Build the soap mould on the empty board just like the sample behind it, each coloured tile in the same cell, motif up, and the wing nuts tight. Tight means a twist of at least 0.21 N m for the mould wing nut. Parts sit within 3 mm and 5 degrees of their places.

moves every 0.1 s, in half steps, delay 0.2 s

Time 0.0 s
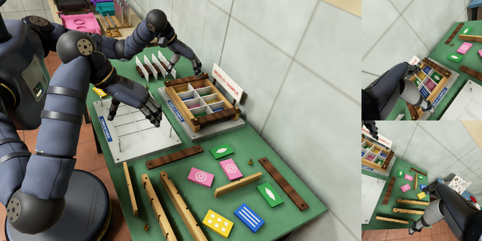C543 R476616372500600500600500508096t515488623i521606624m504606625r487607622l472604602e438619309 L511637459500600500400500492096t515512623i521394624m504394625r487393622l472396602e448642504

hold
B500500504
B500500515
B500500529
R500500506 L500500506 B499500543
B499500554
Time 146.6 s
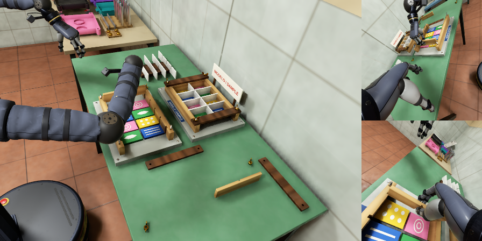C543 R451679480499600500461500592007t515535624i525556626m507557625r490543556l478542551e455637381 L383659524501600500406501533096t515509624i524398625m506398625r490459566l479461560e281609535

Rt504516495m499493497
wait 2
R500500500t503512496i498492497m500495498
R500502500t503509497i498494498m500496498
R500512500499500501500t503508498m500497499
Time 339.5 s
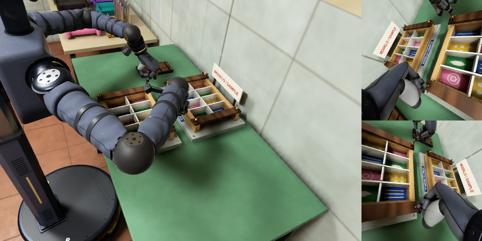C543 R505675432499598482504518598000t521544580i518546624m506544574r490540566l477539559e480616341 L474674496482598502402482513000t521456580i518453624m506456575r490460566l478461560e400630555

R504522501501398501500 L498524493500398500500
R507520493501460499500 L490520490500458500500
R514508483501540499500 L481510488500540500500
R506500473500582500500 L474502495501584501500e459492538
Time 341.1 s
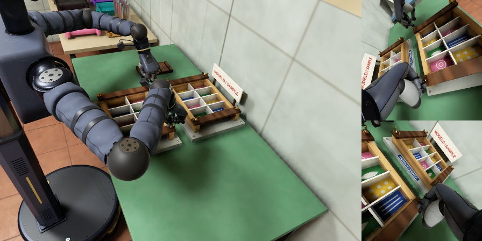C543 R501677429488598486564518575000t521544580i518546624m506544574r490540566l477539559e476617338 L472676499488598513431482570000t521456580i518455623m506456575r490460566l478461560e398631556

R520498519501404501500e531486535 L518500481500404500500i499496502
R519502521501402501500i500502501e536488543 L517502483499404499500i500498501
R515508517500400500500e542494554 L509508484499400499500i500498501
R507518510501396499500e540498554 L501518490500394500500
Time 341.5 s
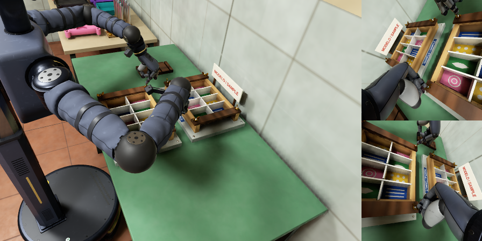C543 R505675432500598482497518598000t521544580i518546624m506544574r490540566l477539559e480616342 L474674496482598501402482506000t521456580i517453624m506456575r490460566l478461560e401626555

R501524501501406499500e534500551 L498524496500404500500
R501516499500446500500 L500516497500446500500
R500502500500482500500 L499504499
R497498500 L497500500501498501500
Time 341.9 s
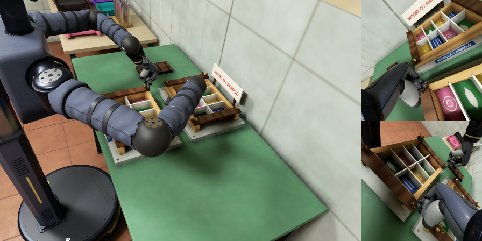C543 R507679434512598487434517573000t521544580i517548625m506544574r490540566l478539559e489615353 L475678493487599489421483441000t521456580i518453624m506456575r490460566l478461560e410628547

hold
hold
R510502490500540500500 L491500495499540501500
R515502478500580500500 L480500489499578501500
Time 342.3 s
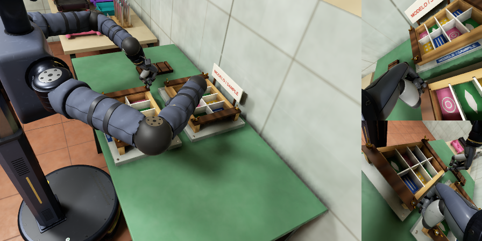C543 R507678434512598488432517571000t521544580i517548625m506544574r490540566l477539559e489615355 L475678493487599489423483439000t521456580i518453624m506456575r490460566l478461560e411628546

R505498472500592500500 L472498495500592500500
R494496472500592500500 L473498505499594499500
R485500478500592500500i500498499 L478500515499594499500
R480500484500592500500i500497499 L485500522500592500500i500502499
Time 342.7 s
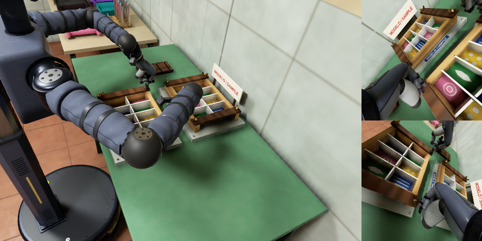C543 R508679430503598483480518596000t521544580i517550625m506544574r490540566l477539559e483616346 L471678492482598498402482489000t521456580i517451625m506456575r490460566l478461560e404628552

R474498492500592500500 L494500524499590501500
R473498499500590500500i500499500 L502500524499588501500
R478500509499588499500i500497499 L510500521499588499500i499499500
R482498516499582499500 L516500515499584499500i499499500
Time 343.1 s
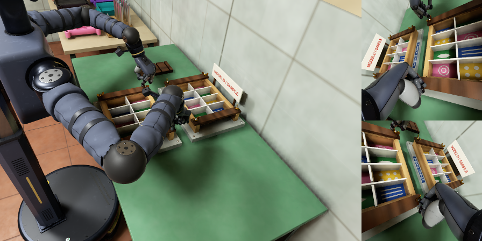C543 R504679426491598485548518586000t521544580i517549625m506544574r490540566l478539559e475618337 L469678497485598510418482555000t521456580i518453624m506456575r490460566l478461560e397629558

R488490519500524500500i500497499 L514492511500526500500e511492494
R496480513500452500500 L507480507500454500500e490476510
R504476510500414500500 L503476500500416500500i499496501e489470512
R510484512500406500500i500501500e509490508 L507486487499406501500i499498501e504502498
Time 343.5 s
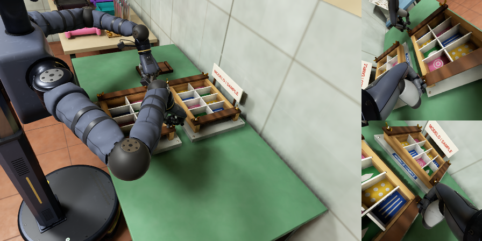C543 R501678429487598488573518566000t521544580i518545624m506544574r490540566l478539559e477618339 L472677499489598514441482579000t521456580i518455623m506456575r490460566l478461560e399629556

R516494518500404500500i500502501 L514496483500404500500i500498501e515552481
R520500522501402499500 L517500483500402500500e526550472
R519504521500402500500i500502501 L517502483500402500500i500499500
R512508514500400500500 L509510484500400500500
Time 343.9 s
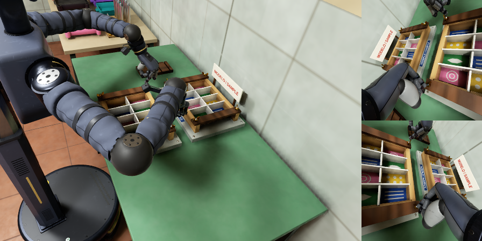C543 R504675432498598482512518598000t521544580i518546624m506544574r490540566l477539559e479616340 L473674496483598503404482521000t521456580i517453624m506456575r490460566l478461560e399631556

R506520506500394500500 L501522490500394500500
R506522497501430501500 L493524493501428501500
R511512486501510501500 L484514491501510501500i500498501
R509504476500570500500 L477504489501570501500
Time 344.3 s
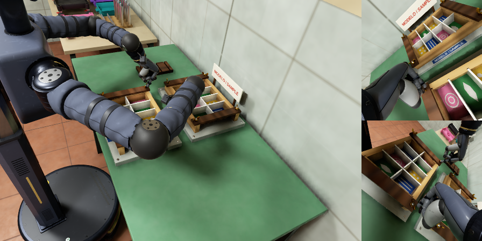C543 R507678434510598486442518580000t521544580i518547624m506544574r490540566l478539559e488615352 L475677493486598490415483450000t521456580i518455624m506456575r490460566l478461560e407636548

R499498472500590497500 L472498498501590499500
R491498475500592497500 L475500509500594500500i499500500
R484500479500594500500 L481502517499594501500
R478500485500592500500i500498499 L489502523499594501500
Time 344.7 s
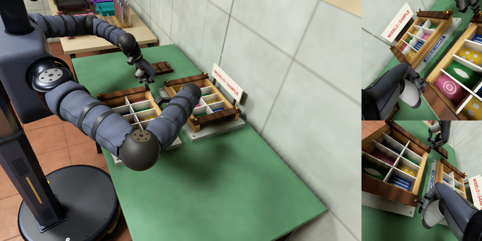C543 R508679429503598483487518598000t521544580i517549625m506544574r490540566l477539559e482616344 L471678493483599499402483495000t521456580i517450625m506456575r490460566l478461560e403637551

R474498495500590500500 L496500524500592500500i500502499
R475498503500590500500 L505500524499590499500
R479500513500588500500i499500500 L513500521499588499500
R483496517499566499500i499501500 L516498515500566500500i500502499
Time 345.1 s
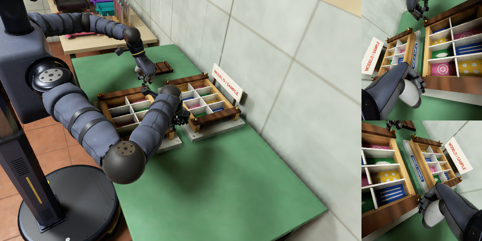C543 R503679426490598485553518583000t521544580i517549625m506544574r490540566l478539559e475618336 L469678497486598511422482560000t521456580i517451625m506456575r490460566l478461560e396636556

R493486516499496499500i499501500 L512488511500496500500i500503499
R499476513500432500500 L507476507500434500500
R506478514500408500500i499502501 L506480497499410499500
R513488518501404499500e516488515 L510490487499404499500i500499500e507500496
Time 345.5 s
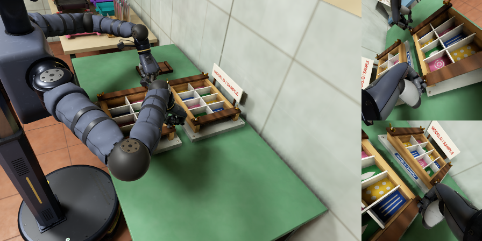C543 R501677428487598487569518570000t521544580i517548624m506544574r490540566l478539559e477618338 L472677499488598514436482574000t521456580i518455623m506456575r490460566l478461560e399635555

R516496521503402500500i499500500 L515498481500402500500i500499501
R519500521500402500500i500497499 L518502481499402501500i500498501
R516506518500402500500 L514504483500402500500
R510514512500398500500i500499500 L507514487500398500500
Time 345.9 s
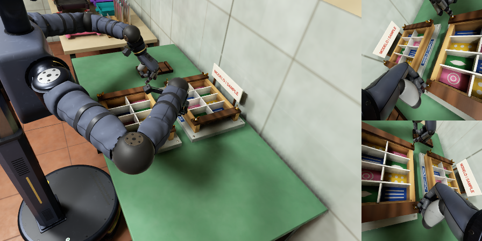C543 R504675432499598483504517598000t521544580i517549625m506544574r490540566l478539559e479616341 L474675496483598502402482513000t521456580i518453624m506456575r490460566l478461560e400634554

R503524503500396500500e537498554 L498524493500396500500
R506518494503446500500e515498522 L490520493501446501500
R512506484503514500500e490502485 L481508491501514501500
R506500476500548500500e474504461 L476500494501548501500
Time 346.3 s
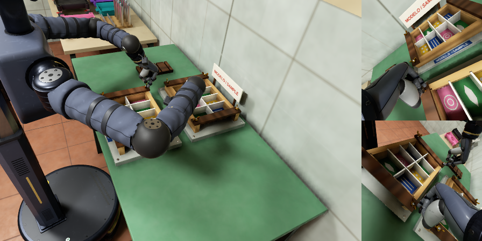C543 R507679434511598486438517576000t521544580i517547624m506544574r490540566l478539559e488615353 L475678493486598489418483445000t521456580i518452624m506456575r490460566l478461560e408637546

R498498473499556499500e468504456 L475500501500556500500
R491500478500552500500 L478502509500554500500e461506529
R487500482500548500500 L482502513500548500500
R484500488500540500500 L486502517500540503500
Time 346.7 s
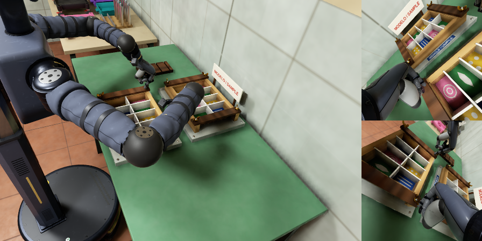C543 R508679429506599484467517593000t521544580i517549625m506544574r490540566l478539559e484616346 L471678493484599495405483475000t521456580i517450625m506456575r490460566l478461560e404638550

R483500492500532500500i500498499 L489502520500532503500
R486500498499520501500i501497499 L493502519500520500500i500504499
R487500499497508500500 Li500505498
hold
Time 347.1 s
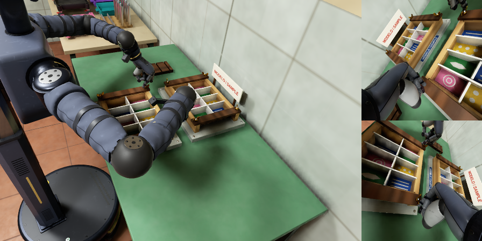C543 R506679427501599484494516598000t521544580i517550625m506544574r490540566l478539559e478617340 L469678494483599500402483503000t521456580i518450625m506456575r490460566l478461560e399638554

Ri501496499
R489500500 Li499502499
Ri501495498
hold
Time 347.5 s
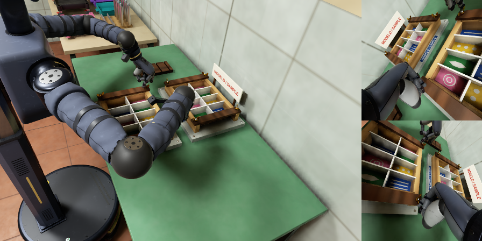C543 R506679427501599483496517598000t521544580i517550625m506544574r490540566l478539559e478617340 L469679495483599500402483505000t521456580i518452625m506456575r490460566l478461560e398638555

hold
R499498504 L497498503
R506494508i501493497 L500494494i499501500
R507480510 L501480493i499501500
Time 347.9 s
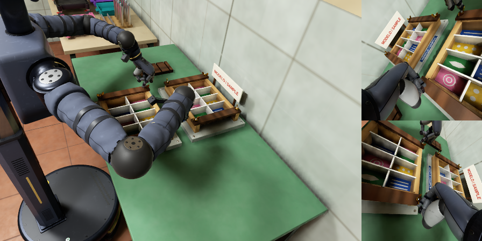C543 R506679427501599483496517598000t521544580i517549625m506544574r490540566l478539559e478617340 L469679494483599500402483505000t521456580i517452624m506456575r490460566l478461560e398638555

R506468506i500497499 L504468493i499501500
R504468501i500501501 L503468494i500499500
R501476499i500502501 L500476497i500498501
R499486501i499503501 Li500498501
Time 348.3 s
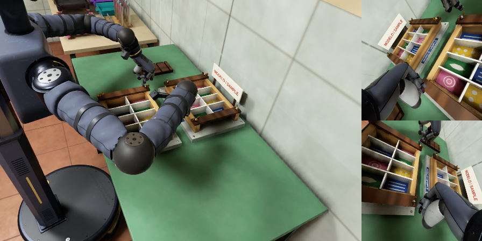C543 R508674429501598483495517598000t521544580i518543623m506544574r490540566l478539559e479616341 L470674493483599500402483504000t521456580i518454624m506456574r490460566l478461560e400636554

Ri499504501
R500500500
L500500500
hold
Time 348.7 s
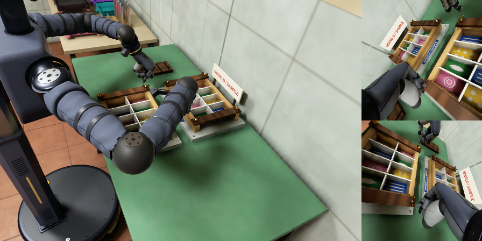C543 R508672429501598483495517598000t521544580i517547624m506544574r490540566l478539559e479616341 L470672493483599500402483504000t521456580i518453624m506456575r490460566l478461560e401635553

hold
R499498501
hold
hold
hold
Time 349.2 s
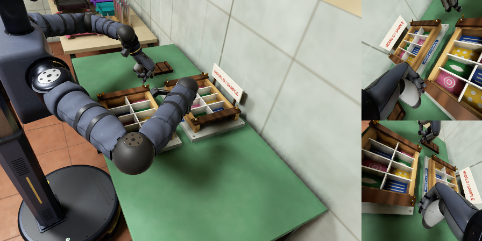C543 R508672428501598483495517598000t521544580i517548624m506544574r490540566l478539559e479616341 L470672493483599500402483504000t521456580i518453624m506456575r490460566l478461560e401635553

B497500500
B489500500
B477500500
B466500501
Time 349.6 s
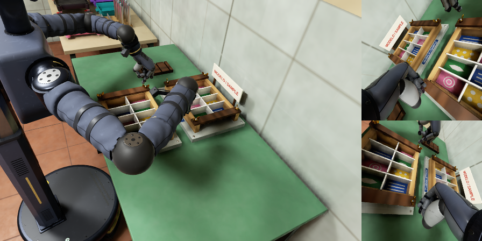C543 R507672428501598482495518598000t521544580i517548624m506544574r490540566l478539559e479616341 L469672493483598500402483504000t521456580i518453624m506456575r490460566l478461560e400635553

L493494496i500499500 B456500501
B448500501
B442500500
Li500501500 B438500500
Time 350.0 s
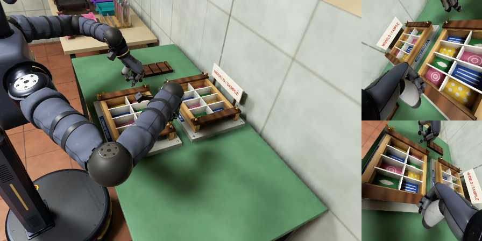C543 R494672419501598483495518598000t521544580i517548624m506544574r490540566l478539559e468616333 L456672483483599500402483504000t521456580i518453624m506456575r490460566l478461560e389635545

Li500502500 B436500501
Li500501500 B438500501
Li500499500 B442500501
B447500501
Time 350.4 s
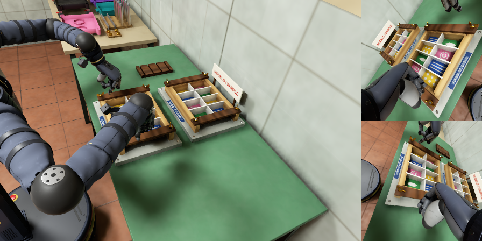C543 R471672402501598483495517598000t521544580i517548624m506544574r490540566l478539559e446616317 L433671467483599500402483504000t521456580i518453624m506456575r490460566l478461560e367635529

B455500501
Li499498501 B465500500
Li499498501 B476500500
B488500500
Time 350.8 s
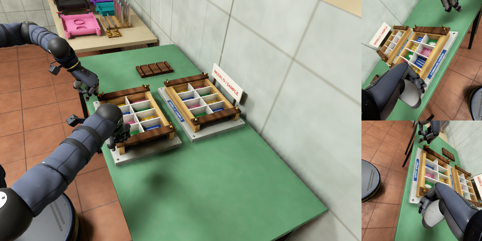C543 R453671389502599483495517598000t521544580i517548624m506544574r490540566l478539559e427616303 L415671454483599500401483503000t521456580i518454624m506456575r490460566l478461560e347635515

hold
hold
hold
hold
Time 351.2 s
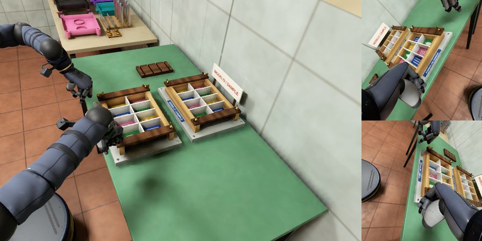C543 R450672387501598483495517598000t521544580i517548624m506544574r490540566l478539559e422616299 L412671451483599500402483503000t521456580i517453624m506456575r490460566l478461560e342635511

R497496500 L499496501
R502484507500494500500 L510488512500498500500
R506474517500486500500 L523482528500496500500
R508478527500476500500 L538490547500494500500
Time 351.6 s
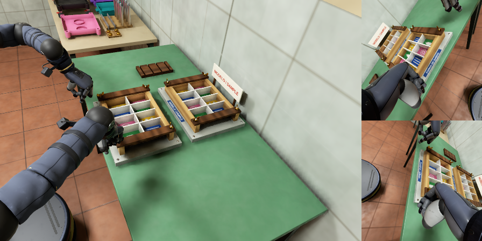C543 R450671387501598483494517598000t521544580i517548624m506544574r490540566l478539559e422616300 L412671452483599500402483503000t521456580i517453624m506456575r490460566l478461560e342635512

R509488534500470500500 L548504562500494500500
R509494537500468500500 L545508560500494500500
R509496537500468500500 L537508549500494500500
R511496535500468500500 L526506533
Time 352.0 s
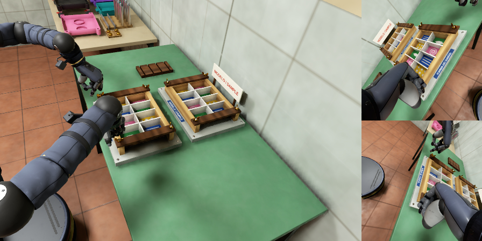C543 R451667392504598483479517596000t521544580i517548624m506544574r490540566l478539559e427614305 L420669461483598499401483500000t521456580i517453624m506456575r490460566l478461560e342633512

R511496535500466500500 L516504521501498499500
R509498534500466500500
R509504534500468500500 L501500501
R511508535500468500500e523496552
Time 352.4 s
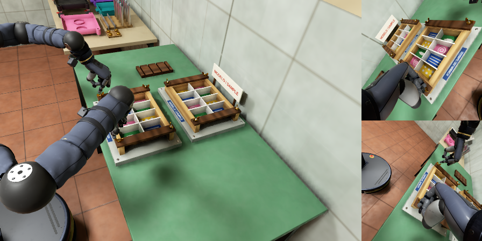C543 R454666401509599485452517586000t521544580i517548624m506544574r490540566l478539559e433613316 L426671469483598499402483497000t521456580i517453624m506456575r490460566l478461560e343633511

R511510535500468500500e521496553
R508514530500474500500e517500546
R506516522500478500500 L499500501
R505512515500484500500
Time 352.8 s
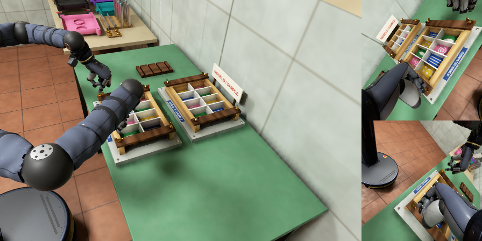C543 R457668409512599488433517572000t521544580i517548624m506544574r490540566l478539559e439612327 L426671469483599499402483497000t521456580i517453624m506456575r490460566l478461560e343633511

R503508511500490500500
hold
hold
R500500500
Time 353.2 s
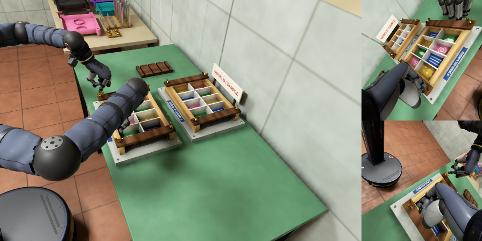C543 R458671413513599489425517564000t521544580i517548624m506544574r490540566l478539559e441613334 L426671470483599499402483497000t521456580i517453624m506456575r490460566l478461560e343633511

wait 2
R499522499499498499500 L499520499
R499542499499496499500 L499540499
R503536497 L496536499500498503500
R506518494500506500500 L492520500500506503500
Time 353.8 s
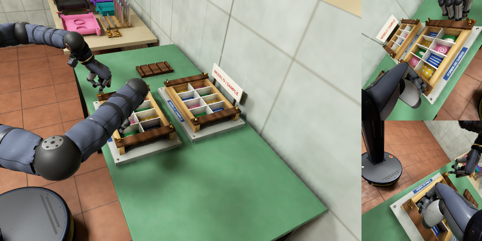C543 R458672412513598489425518564000t521544580i517548624m506544574r490540566l478539559e441614334 L426672469483599499402483497000t521456580i517453624m506456574r490460566l478461560e343634511

R511508488500540500500 L484508502500540500500e482498513
R514502480500574500500e482492444 L477500503500574500500
R508498474501588499500e476486433 L479498510500590500500
R501498473501592499500i500503501 L485500519499592499500
